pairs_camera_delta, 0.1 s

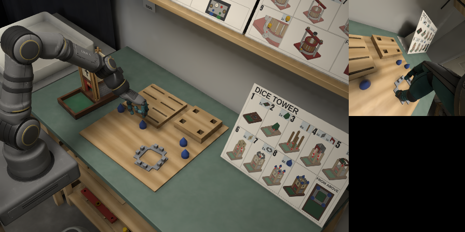R -132 -8 1454, -1 72 69, 93 26 -25, 20, tips 13 16 104, 13 62 105, 5 37 63. Base. Camera 1119, 0 -73 -68

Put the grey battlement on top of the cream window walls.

position x=+1 y=+74 z=-14 rotation rx=-1.0 ry=+8.2 rz=+6.9 grip=-1 thumb thumb_x=+0 thumb_y=+0 thumb_z=+0 index index_x=+0 index_y=+0 index_z=+0 middle middle_x=+0 middle_y=+0 middle_z=+0 | base forward=+0 left=+0 turn_left=+0.0
